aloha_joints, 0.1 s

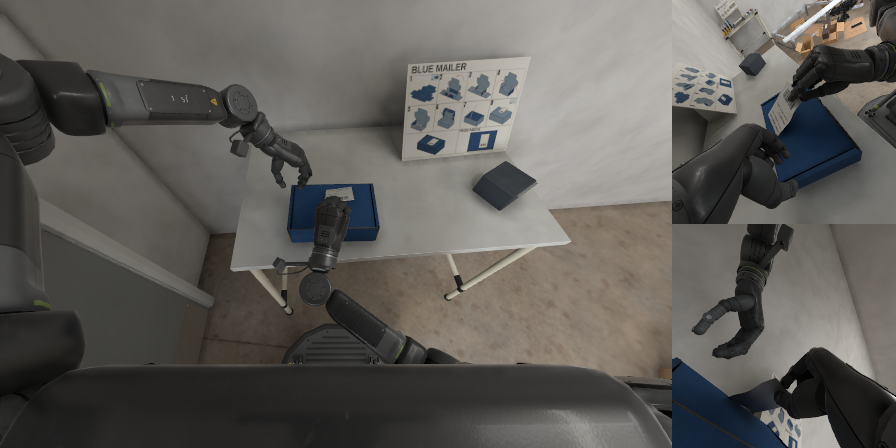R joints 6 0 -55 99 80 67 -102, 443 1 134, 89 -29 -34, 36 1 93, 0, tips 16 42 124, 18 52 126, 6 45 62, -10 43 56, -22 42 51. L joints 109 29 -129 80 -36 47 119, 508 122 130, -8 10 -99, -10 99 11, 30, tips 14 -24 125, 21 -69 125, 4 -69 125, -13 -70 121, -28 -71 110. Torso joints 292. Base. Head 0 55. Camera 83 1 589, 54 0 -84, 0 -100 0
[1.898, 0.515, -2.249, 1.398, -0.630, 0.824, 2.074, 0.31, 0.014, -0.024, 0.125, 0.021, -0.069, 0.125, 0.004, -0.069, 0.125, -0.013, -0.070, 0.121, -0.028, -0.071, 0.110, 0.110, -0.004, -0.961, 1.727, 1.388, 1.173, -1.789, 0.00, 0.016, 0.042, 0.124, 0.018, 0.052, 0.126, 0.006, 0.045, 0.062, -0.010, 0.043, 0.056, -0.022, 0.042, 0.051, 0.292, 0.000, 0.000, 0.000, -0.001, 0.959]

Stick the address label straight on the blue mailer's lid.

[1.898, 0.515, -2.249, 1.398, -0.630, 0.824, 2.074, 0.32, 0.014, -0.024, 0.125, 0.021, -0.070, 0.125, 0.004, -0.068, 0.125, -0.013, -0.069, 0.121, -0.028, -0.071, 0.110, 0.098, 0.003, -0.969, 1.713, 1.371, 1.185, -1.762, 0.00, 0.020, 0.053, 0.120, 0.019, 0.038, 0.120, 0.006, 0.045, 0.062, -0.010, 0.043, 0.056, -0.022, 0.042, 0.051, 0.292, 0.000, 0.000, 0.000, -0.001, 0.959]
